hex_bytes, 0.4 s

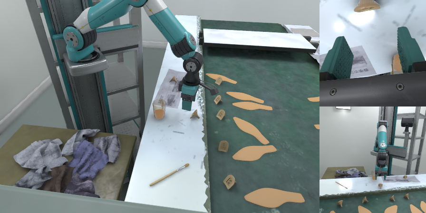R 132 563 767, 0 100 0, -36 0 -93, 62. Camera 637, 1 61 79, 100 -1 0

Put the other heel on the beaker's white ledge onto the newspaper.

87B7F887880080080056F
